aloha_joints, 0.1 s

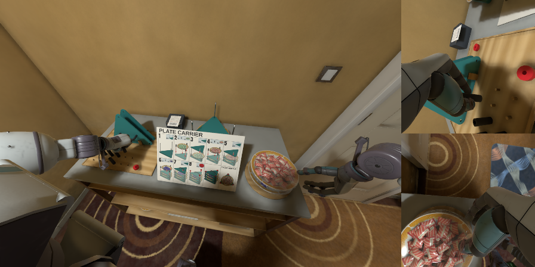R joints 80 73 -86 120 81 -73 152, 533 -293 158, 18 68 -71, -18 -69 -70, 48, tips 21 24 153, 30 92 154, 6 93 155. L joints 94 108 -121 125 13 -33 35, 397 623 100, 16 49 -85, -95 31 0, 1, tips 21 -43 153, 24 -75 154, 9 -54 84. Torso joints 556. Base. Head 22 46. Camera 119 30 708, 65 26 -72, 37 -93 0
[1.645, 1.883, -2.108, 2.176, 0.222, -0.580, 0.604, 0.01, 0.021, -0.043, 0.153, 0.024, -0.075, 0.154, 0.009, -0.054, 0.084, 1.396, 1.274, -1.505, 2.100, 1.410, -1.272, 2.658, 0.41, 0.021, 0.024, 0.153, 0.030, 0.092, 0.154, 0.006, 0.093, 0.155, 0.556, 0.000, 0.000, 0.000, 0.384, 0.798]

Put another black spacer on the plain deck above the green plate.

[1.635, 1.810, -2.037, 2.201, 0.297, -0.660, 0.583, 0.00, 0.022, -0.052, 0.151, 0.025, -0.067, 0.152, 0.009, -0.054, 0.080, 1.396, 1.271, -1.505, 2.098, 1.410, -1.274, 2.658, 0.41, 0.021, 0.024, 0.154, 0.030, 0.093, 0.154, 0.006, 0.093, 0.155, 0.556, 0.000, 0.000, -0.001, 0.383, 0.798]
